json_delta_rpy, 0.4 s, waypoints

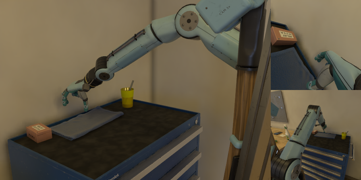R 740 617 83, 33 10 -94, 38 90 23, 78, tips 15 0 125, 23 93 125, 7 93 125, -10 41 66, -22 39 60. Camera -412 508 449, 96 -12 -26, -13 -99 -1

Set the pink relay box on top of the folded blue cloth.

{"arm": {"position": {"x": -46.1, "y": 48.4, "z": 6.9}, "rotation": {"roll": -5.3, "pitch": -5.6, "yaw": 27.5}, "thumb": {"thumb_x": 0.1, "thumb_y": 0.1, "thumb_z": 0.0}, "index": {"index_x": 0.0, "index_y": 0.2, "index_z": 0.0}, "middle": {"middle_x": 0.0, "middle_y": 0.2, "middle_z": 0.0}, "ring": {"ring_x": 0.0, "ring_y": 0.0, "ring_z": 0.1}, "little": {"little_x": 0.2, "little_y": -0.3, "little_z": -0.7}}}
